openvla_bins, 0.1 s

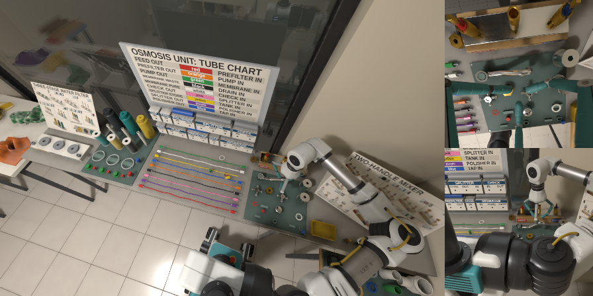R 304 177 925, 3 51 86, 60 68 -42, 30, tips 0 -22 166, 19 11 166, -18 11 166. Base. Camera 972, -1 -51 -86

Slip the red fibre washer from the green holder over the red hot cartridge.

124 132 128 127 135 140 49 128 128 128 128 128 128 128 128 128 128 128 128
